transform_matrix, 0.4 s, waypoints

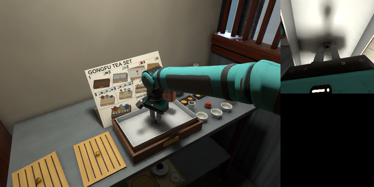R 595 112 859, -4 0 -100, 90 44 -3, 22. Camera 76 397 1425, 76 -32 -57, -42 -90 -6
matrix: -0.438 0.898 -0.036 0.595 0.899 0.438 -0.001 0.112 0.015 -0.033 -0.999 0.859; gripper: 0.022

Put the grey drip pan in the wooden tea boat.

matrix: -0.439 0.899 -0.003 0.595 0.899 0.439 0.001 0.112 0.002 -0.003 -1.000 0.852; gripper: 0.001
